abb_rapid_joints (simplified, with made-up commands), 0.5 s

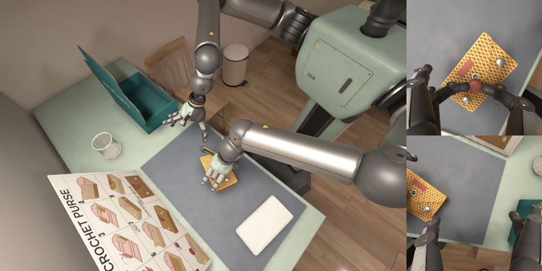R joints 116 35 -113 105 -68 0 -148, 608 -166 155, 35 2 -94, 58 -79 20, 126, tips 0 -76 145, 23 102 130, 0 74 147, -23 102 130. L joints 108 14 -117 92 -57 13 -160, 569 7 73, 9 -16 -98, -86 -50 0, 18, tips 0 21 129, 23 -83 143, 0 -15 131, -23 -83 143. Torso joints 738. Base. Camera 715 235 801, -20 -47 -86, -87 48 -6
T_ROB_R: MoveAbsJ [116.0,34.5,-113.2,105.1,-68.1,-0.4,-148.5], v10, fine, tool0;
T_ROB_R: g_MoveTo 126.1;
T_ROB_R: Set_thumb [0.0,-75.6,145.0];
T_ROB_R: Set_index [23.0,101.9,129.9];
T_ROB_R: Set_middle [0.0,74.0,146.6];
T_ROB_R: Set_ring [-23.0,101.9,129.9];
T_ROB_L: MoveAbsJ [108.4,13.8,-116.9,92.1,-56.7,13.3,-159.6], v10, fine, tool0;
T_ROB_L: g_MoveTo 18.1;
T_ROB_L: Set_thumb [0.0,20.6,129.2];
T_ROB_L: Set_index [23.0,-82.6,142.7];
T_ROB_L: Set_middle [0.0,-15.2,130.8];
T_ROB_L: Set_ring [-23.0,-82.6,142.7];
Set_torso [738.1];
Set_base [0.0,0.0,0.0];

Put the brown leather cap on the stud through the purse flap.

T_ROB_R: MoveAbsJ [116.0,34.5,-113.2,105.2,-68.2,-0.4,-148.4], v10, fine, tool0;
T_ROB_R: Set_thumb [0.0,-76.7,144.9];
T_ROB_R: Set_index [23.0,103.1,128.6];
T_ROB_R: Set_middle [0.0,73.7,146.4];
T_ROB_R: Set_ring [-23.0,103.1,128.6];
T_ROB_L: MoveAbsJ [107.3,12.1,-117.3,89.3,-56.2,14.1,-160.8], v30, fine, tool0;
T_ROB_L: g_MoveTo 3.5;
T_ROB_L: Set_thumb [0.0,17.8,127.1];
T_ROB_L: Set_index [23.0,-82.3,142.9];
T_ROB_L: Set_middle [0.0,-9.8,128.2];
T_ROB_L: Set_ring [-23.0,-82.3,142.9];
Set_base [0.0,0.1,0.0];
